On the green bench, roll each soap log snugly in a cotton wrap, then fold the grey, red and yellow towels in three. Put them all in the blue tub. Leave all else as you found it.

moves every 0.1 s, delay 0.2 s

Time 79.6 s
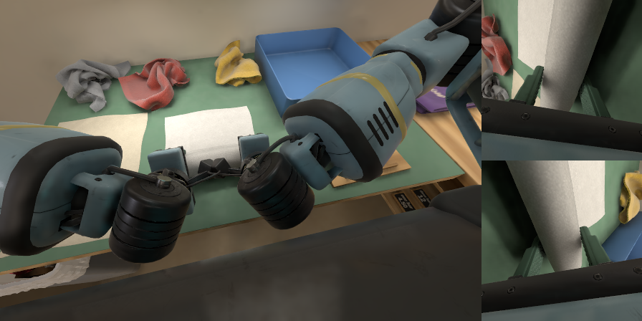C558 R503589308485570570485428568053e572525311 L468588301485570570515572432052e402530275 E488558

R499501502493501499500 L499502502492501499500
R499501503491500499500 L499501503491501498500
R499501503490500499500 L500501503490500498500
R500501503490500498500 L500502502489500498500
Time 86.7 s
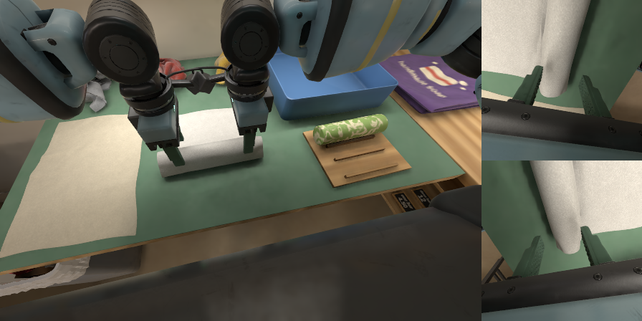C558 R502581311500600500479500598052e580522310 L467580304500600500520500402051e397527271 E488558

L500504500
R500502500499500500497 L500501500500500500497
L500500500
R500500500500500500497 L500500500500500500497
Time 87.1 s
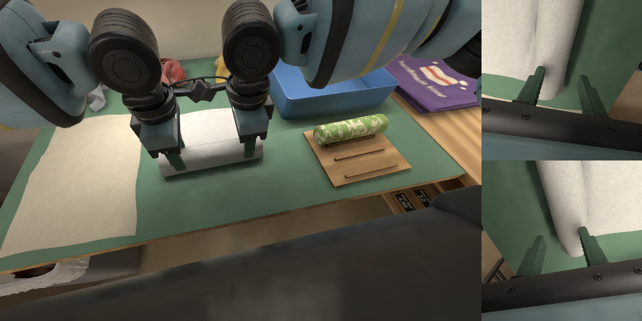C558 R503583310500600500479500598046e580522309 L467582303500600500521500402045e397526271 E488558

hold
R500500500500500500497 L500500500500500500497
hold
R500500500500500500497 L500500500500500500497
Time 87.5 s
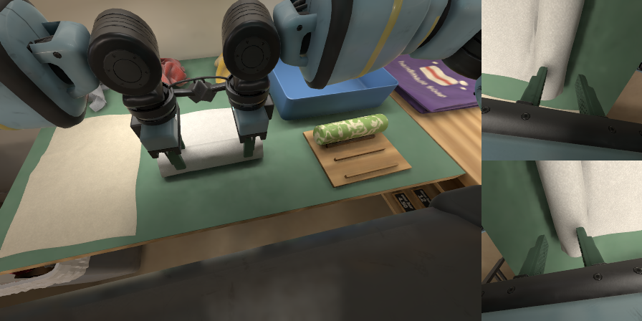C558 R503583310500600500479500598040e580522310 L467582303500600500521500402039e397526271 E488558

hold
R500501500500500500497 L500501500500500500497
hold
R500501500500500500497 L500502500500500500497
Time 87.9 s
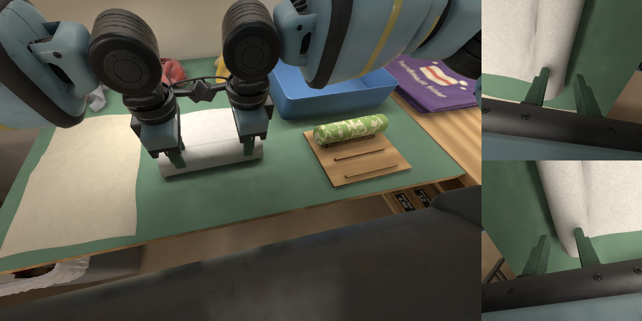C558 R503583310500600500479500598034e580522310 L467582303500600500521500402033e397526271 E488558

R500502500
R500502500500500500497 L500502500500500500497
R500501501 L500502501
R499501503500500500497 L500501503500500500497
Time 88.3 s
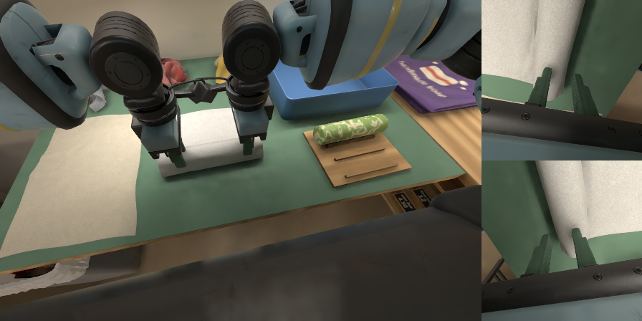C558 R503584310500600500479500598028e580523310 L467582303500600500521500402027e397527272 E488558

R499502506 L499502506
R498502509500500500497 L498502509500500500497
R498502510 L498502510
R498502511500500500497 L498502511500500500497
